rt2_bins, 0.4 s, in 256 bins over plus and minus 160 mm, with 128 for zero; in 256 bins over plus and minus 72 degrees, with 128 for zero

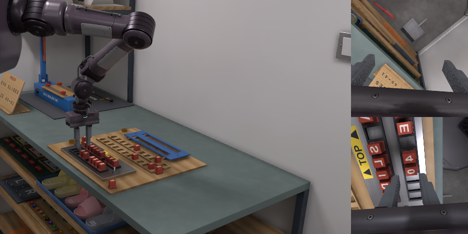R 217 -303 75, 1 0 -100, -68 73 -1, 31. L 441 320 365, 0 0 -100, 0 100 0, 110. Base. Camera -1255 -801 683, 95 10 -31, 13 -99 5

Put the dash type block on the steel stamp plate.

0 196 147 130 128 129 90 184 129 128 128 128 128 128 0 128 128 128
